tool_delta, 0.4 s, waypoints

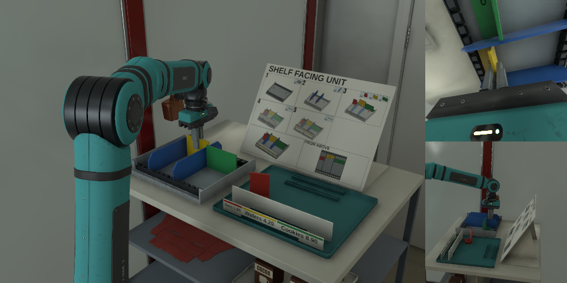R -60 599 1280, 0 100 0, -65 0 -76, 4. Camera 658, -1 42 91, 100 2 0

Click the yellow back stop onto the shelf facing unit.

R500500499500500500527
